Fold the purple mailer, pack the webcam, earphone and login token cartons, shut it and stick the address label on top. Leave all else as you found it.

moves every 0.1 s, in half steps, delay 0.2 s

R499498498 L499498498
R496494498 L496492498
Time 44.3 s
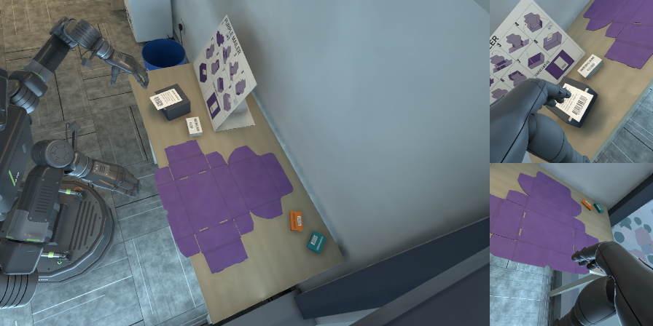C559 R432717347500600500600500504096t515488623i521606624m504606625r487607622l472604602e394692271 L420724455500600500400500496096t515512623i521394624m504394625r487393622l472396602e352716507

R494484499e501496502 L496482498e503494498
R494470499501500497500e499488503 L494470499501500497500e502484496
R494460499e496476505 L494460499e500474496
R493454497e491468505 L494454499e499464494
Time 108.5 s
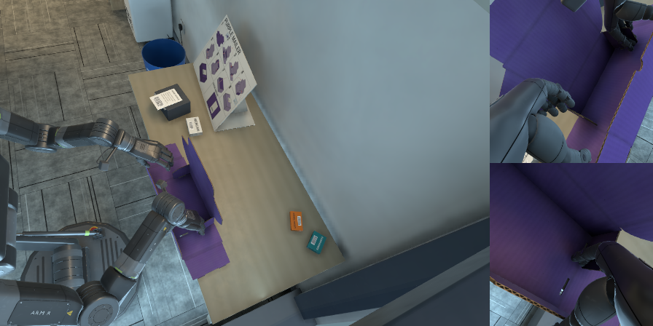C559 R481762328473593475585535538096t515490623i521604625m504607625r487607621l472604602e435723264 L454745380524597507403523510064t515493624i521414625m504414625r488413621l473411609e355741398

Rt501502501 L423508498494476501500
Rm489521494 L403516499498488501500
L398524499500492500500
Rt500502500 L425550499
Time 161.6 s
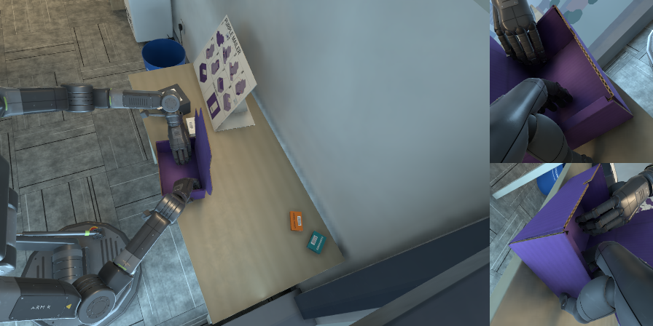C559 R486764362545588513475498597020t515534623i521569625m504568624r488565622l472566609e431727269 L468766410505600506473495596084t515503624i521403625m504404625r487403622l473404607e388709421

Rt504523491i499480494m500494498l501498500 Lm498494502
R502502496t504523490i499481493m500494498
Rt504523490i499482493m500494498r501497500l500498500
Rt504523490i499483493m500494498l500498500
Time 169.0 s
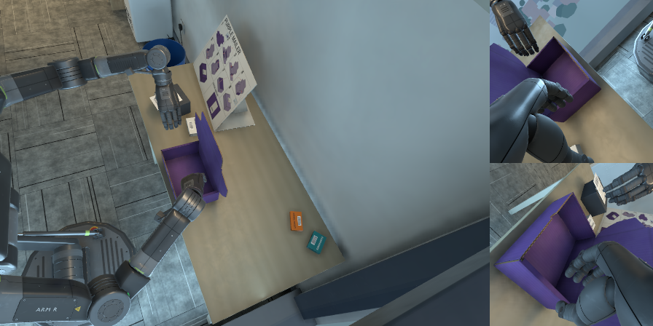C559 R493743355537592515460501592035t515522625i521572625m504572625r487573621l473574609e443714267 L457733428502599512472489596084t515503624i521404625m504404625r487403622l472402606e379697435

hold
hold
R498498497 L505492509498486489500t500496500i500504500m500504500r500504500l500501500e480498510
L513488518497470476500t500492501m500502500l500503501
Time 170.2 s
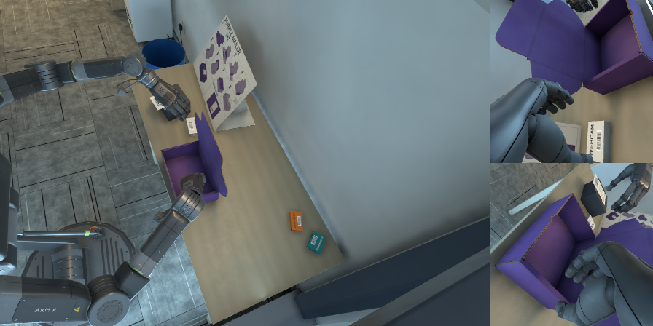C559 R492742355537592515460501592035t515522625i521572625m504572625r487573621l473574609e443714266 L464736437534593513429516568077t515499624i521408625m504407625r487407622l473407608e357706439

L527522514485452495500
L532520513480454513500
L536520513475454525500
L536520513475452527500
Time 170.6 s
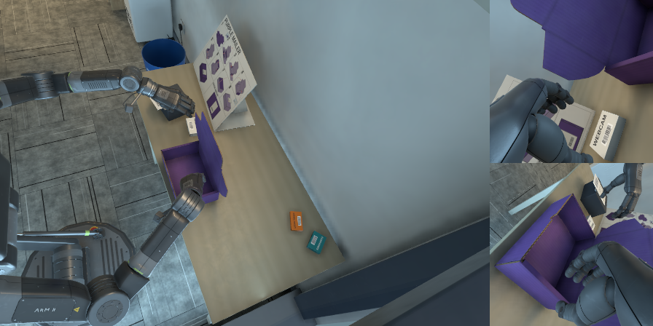C559 R492742355537592515460501592035t515522625i521572625m504572625r487573621l473574609e443714266 L470742441540589520412532534077t515500624i521408625m504407625r487407622l473405607e352713434

L535520511475452527500
L534520510474452526500
L534522510474452526500
L531520509478456525500
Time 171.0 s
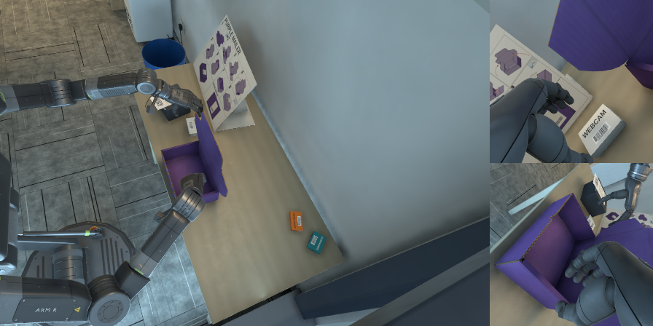C559 R492742355537592515460501592035t515522625i521572625m504572625r487573621l473574609e443714266 L476747444516598512401516497077t515500624i521408625m504407625r487407622l473405607e367715429

L521510504486472516500
hold
L497498499500498500500
hold
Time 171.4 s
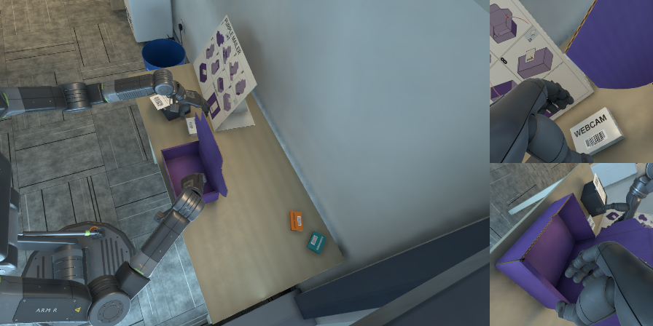C559 R492742355537592515460501592035t515522625i521572625m504572625r487573621l473574609e443714266 L482751445500600500404500471077t515500624i521408625m504407625r487407622l473405607e382712423

hold
L499518498
L499540498
L499550498
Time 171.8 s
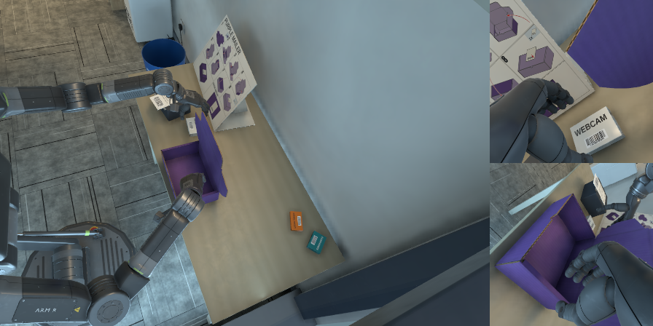C559 R492742355537592515460501592035t515522625i521572625m504572625r487573621l473574609e443714266 L481751446500600500404500470077t515500624i521408625m504407625r487407622l473405607e382712423

L497548499
L499544498
L499540498
L499522498
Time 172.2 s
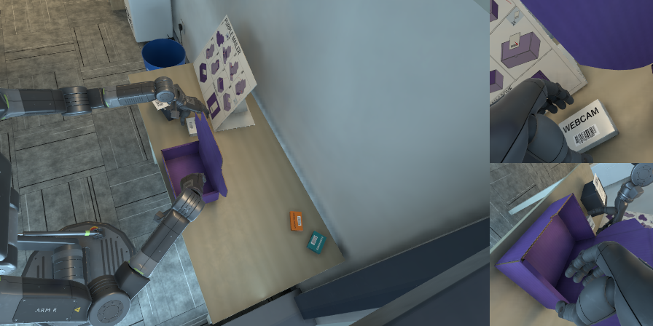C559 R492742355537592515460501592035t515522625i521572625m504572625r487573621l473574609e443714266 L481760446500600500404500471077t515500624i521408625m504407625r487407622l473405607e382715421

hold
hold
Lt500498500i500502500m500503500r500502500
L498498497501500502500t500495500i500505500m500505500r500504500l500502501
Lm500505500r500504500
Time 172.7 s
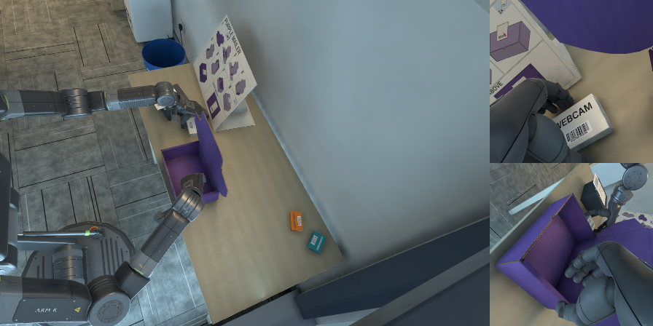C559 R492742355537592515460501592035t515522625i521572625m504572625r487573621l473574609e443714266 L481766446500600500404500471077t515500624i521408625m504407625r487407622l473405607e382716420

L499496498t500496500i500505500m500505500r500504500l500503501
Lt500496500i500505500m500505500r500505500l500504501
L499496498t500496500i500505500m500505500l500504501
Lt500496500i500505500m500505500r500505500l500507501
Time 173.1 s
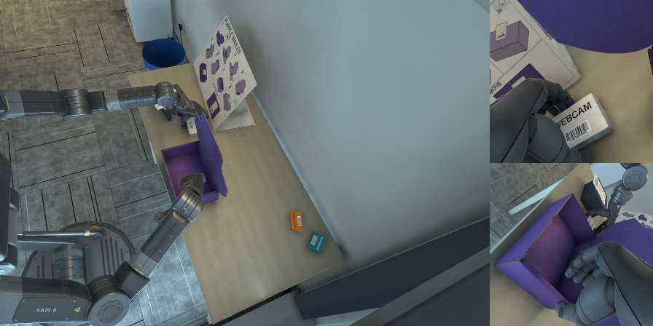C559 R492742355537592515460501592035t515522625i521572625m504572625r487573621l473574609e443714266 L481766446499600500404500471067t515495624i521413625m504413625r487411622l473408608e382716419

Lt500496500i500505500m500505500r500505500l500506500
Lt500496500i500505500m500505500r500505500l500505500
Lt500496500i500505500m500505500r500505500l499504500
Lt500501500i500505500m500505500r500505500l499505500
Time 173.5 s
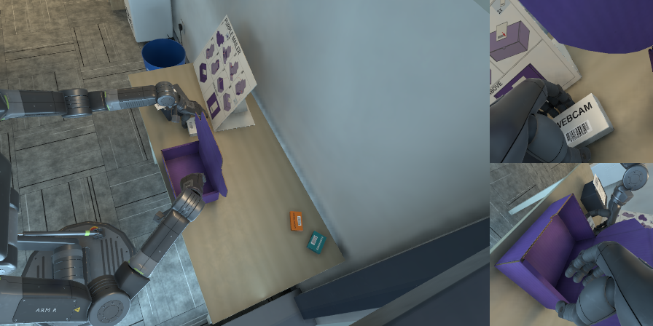C559 R492742355537592515460501592035t515522625i521572625m504572625r487573621l473574609e443714266 L481766446499600500404500471056t515490624i521419625m504419625r487417622l473416609e382716419

Lt500496500i500501500m499500500r500506500l500506500
Lt500491500i500502500
Lt500489499m500499499r500501500
Lt500489499i500504499m501502499r500502499l500502500
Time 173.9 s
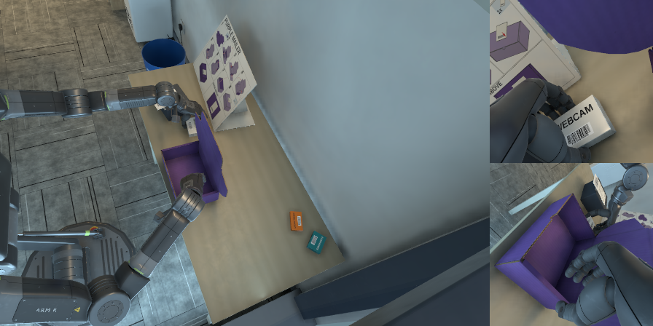C559 R492742355537592515460501592035t515522625i521572625m504572625r487573621l473574609e443714266 L481766446499600500404500471053t515491624i521423626m504423625r487423622l472422609e383716419

Li500505499m501503500l500502500
hold
Lm500503500r501502500
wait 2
L499472498499500498500
L498444497
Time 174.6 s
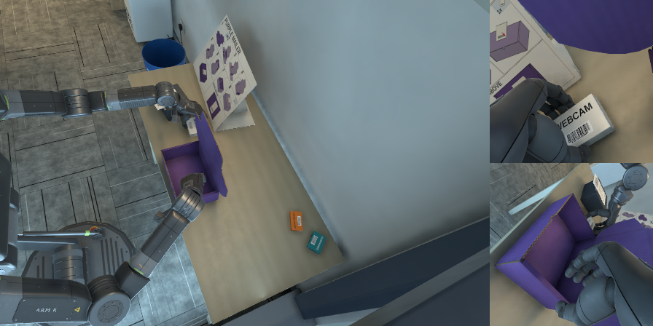C559 R492742355537592515460501592035t515522625i521572625m504572625r487573621l473574609e443714266 L481766446499600500404500471051t516488624i521422625m504422625r488423622l473425609e383716419

L498412497499502498500
L489396493500506500500
L464402480500518500500
L435428467500530500500
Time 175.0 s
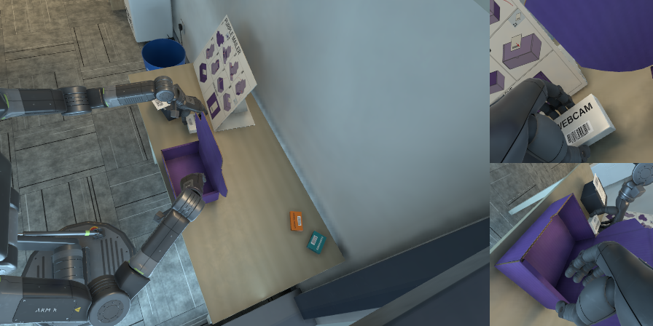C559 R492742355537592515460501592035t515522625i521572625m504572625r487573621l473574609e443714266 L481757446500600500404500471051t516488624i521422625m504422625r488423622l473425609e382714422

L413456455500542500500
L405472445500550500500
L417482429500554500500
L436484415498560501500
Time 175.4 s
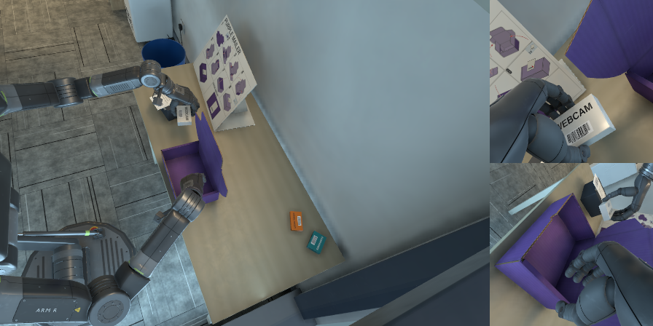C559 R492742355537592515460501592035t515522625i521572625m504572625r487573621l473574609e443714266 L470741440501600500400501490051t516488624i521422625m504422625r488423622l473425609e371713429

L475486405499562503500
L511488399499560503500
L541488399498556501500
L557488402500552500500
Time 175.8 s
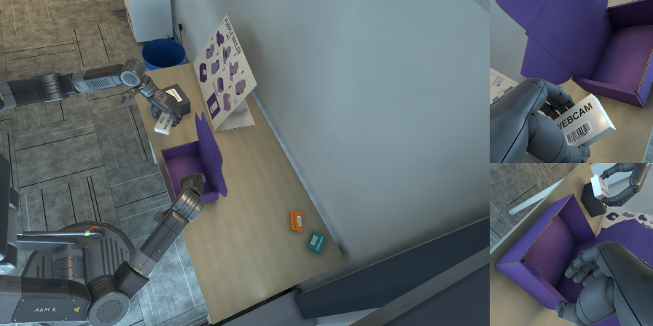C559 R492742355537592515460501592035t515522625i521572625m504572625r487573621l473574609e443714266 L457738424501600500405500531051t516488624i521422625m504422625r488423622l473425609e361714432

L565488404500548500500
L567490403499550498500
L563492407499552498500
L558498415500554500500
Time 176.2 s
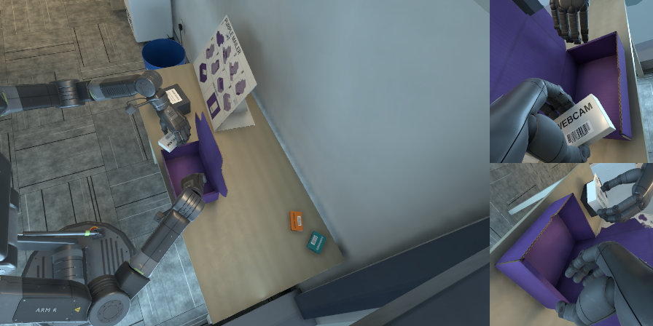C559 R492742355537592515460501592035t515522625i521572625m504572625r487573621l473574609e443714266 L468737404500600500423500564051t516488624i521422625m504422625r488423622l473425609e378712426

L551520426500550500500
L540540443499540498500
L521532469499522498500
L504510488
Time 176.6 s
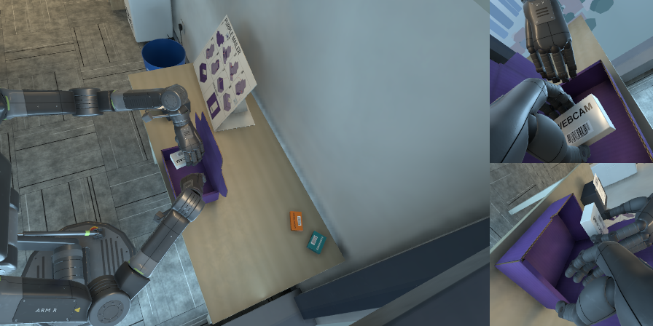C559 R492742354537592515460501592035t515522625i521572625m504572625r487573621l473574609e443714266 L480738386500600500453500588051t516488624i521422625m504422625r488423622l473425609e397707414

L497496499502500499500
hold
hold
R508500471502524503500t500495500i500505500m500505500r500504500l500505500 L500524500
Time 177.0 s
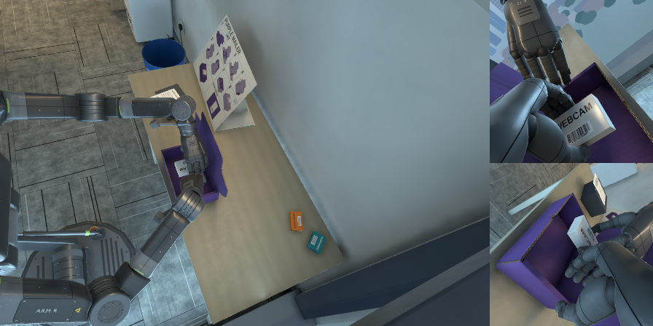C559 R492742354537592515460501592035t515522625i521572625m504572625r487573621l473574609e443714266 L483742382500600500462500592051t516488624i521422625m504422625r488423622l473425609e401706409

R518500445502546508500t500489500i500510500m500510500r500510500l500510500 L503550501t498491499
R523500430504558510500t500485500i500515500m500515500r500515500l500515499 L500562500
R521498431504558510500t500485500i500514500m500514500r500515500l500513499e479524459 L499560498
R521500431504558510500 L500562500
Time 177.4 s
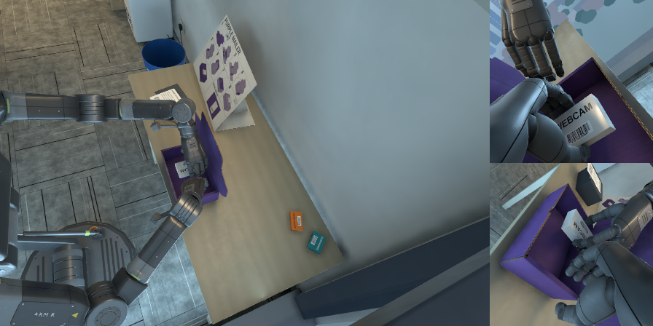C559 R494743349536593510475499597045t515517625i521577626m504577625r487577621l473579610e441716261 L483748382500600500462500592051t515488624i521422625m504422625r488423622l473425609e401707408

R520500434502558511500l500503499 L501558502
R523500434501558509500 L500548500
R524500431501558509500 L498536501t500493500i500503500m500502500r500502500
R522500433504558510500 L497516499t500498500i500501500m500501500r500501500
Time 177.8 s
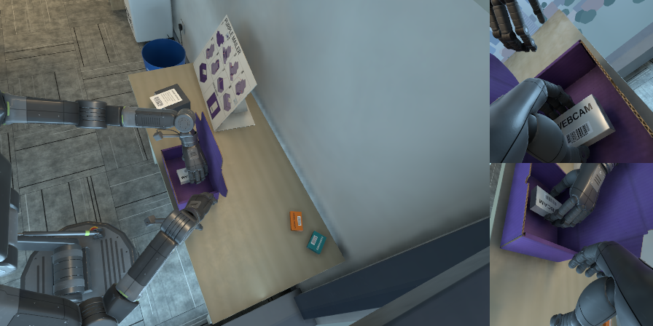C559 R499743334531595498517497598073t515503625i521591626m504591625r487592621l473592608e437720253 L484760382500600500462500592051t515488624i521422625m504422625r488423622l473425609e401710405

R522498433504558510500 L497500499t500501500i500499500m500499500r500499500l500499500
R522500433504558507500 L497480499t500501500m500498500r500498500l500498500
R524500431507558503500 L498456501t500501500i500498500m500498500r500498500l500497500
R523502430508558502500 L500422500t500502500i500497500m500497500r500497500l500497500
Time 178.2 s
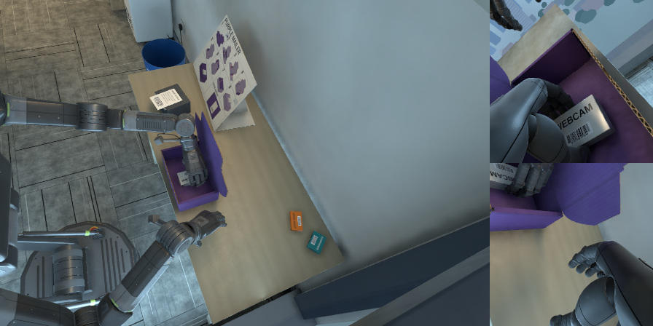C559 R503744320521597489556497583074t515502625i521591626m504591625r487592621l473593608e434723249 L484766382500600500462500592053t515490624i521422625m504422626r488422622l473425609e401711403

R523500430508558502500 L497396499t500505500i500493500m500493500r500493500l500493500
R521500431508558502500 L497384499i500492500m500492500r500491500l500490500
R521500431508558502500 L491392501t500503500
R523500430508558502500 L453430501m500498500l500496500
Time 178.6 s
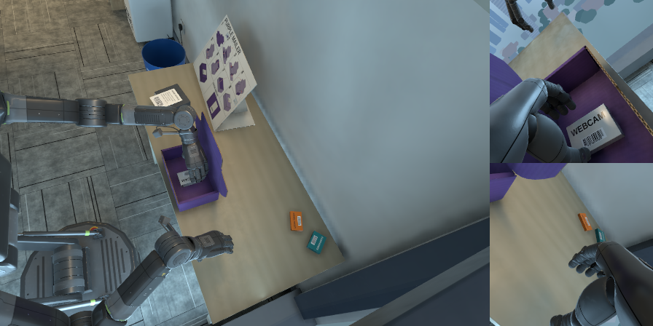C559 R507744307514598487582495556074t515502625i521591626m504591625r487592621l473593608e430725246 L484755382500600500462500592057t515491624i521419625m504419626r488419622l473422609e401708407

R521500431508558502500 L408474500e431536552
R519500432508558502500 L384498499t501500500e408548557
R518498437508552502500 L380500499l500499500
R513498459506534501500 L379502497t500499500
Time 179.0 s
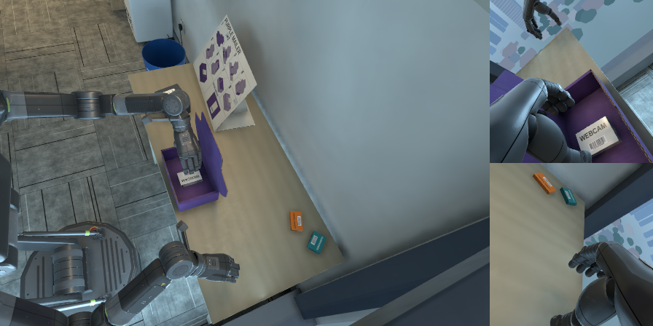C559 R513745290507599490599495512074t515502625i521591626m504591625r487592621l473593608e428727246 L475737382501600501462500592068t514495624i521412625m504412626r488411622l473412609e395709414

R505498485 L381502498l500498500
L383502497
R497498499499500498500 L383500497
L383500497
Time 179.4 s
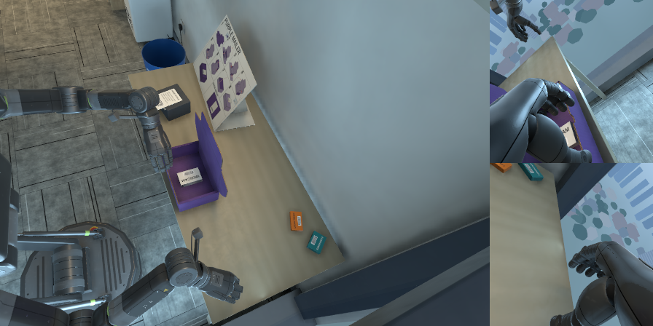C559 R515745281503600493599496486074t515502625i521591626m504591625r487592621l473593608e428727247 L451737382501600501461500592067t515494624i521412625m504412626r488411622l473410609e375716424

L390500497
R500498500 L428500497
R500498500
hold
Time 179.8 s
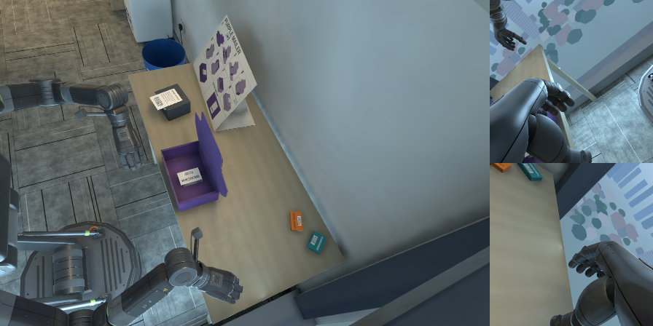C559 R515745281504600493599495486074t515502625i521591626m504591625r487592621l473593608e428727247 L430737382501600500461500592067t515494624i521412625m504412626r488411622l473411609e354717432

hold
hold
hold
L497500499
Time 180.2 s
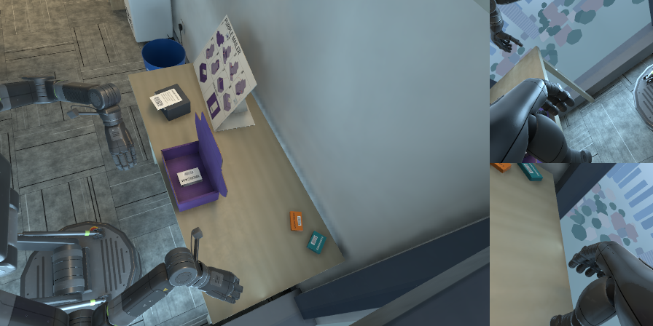C559 R515745281504600493599495486074t515502625i521591626m504591625r487592621l473593608e428727247 L424737382500600500462500592067t515494624i521412625m504412626r488411622l473411609e351716433

hold
L498500501
hold
hold
